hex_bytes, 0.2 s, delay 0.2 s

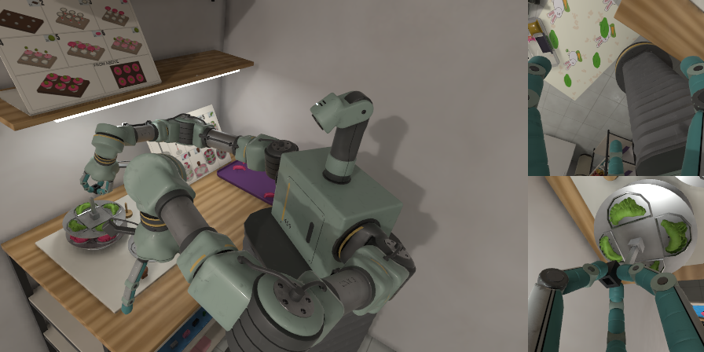R -452 681 866, -36 91 21, -5 21 -98, 15, tips 0 -19 146, 8 5 146, -15 10 149. L -130 546 432, 0 100 0, -44 0 90, 142, tips 0 82 147, 71 -41 147, -71 -41 147. Base. Camera 1721, 7 55 83, 99 -13 0

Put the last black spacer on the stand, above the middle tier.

7FF803817808800812FF28008008008008008008008008007FC8057FE800800800000800800800800800800800800800800800800
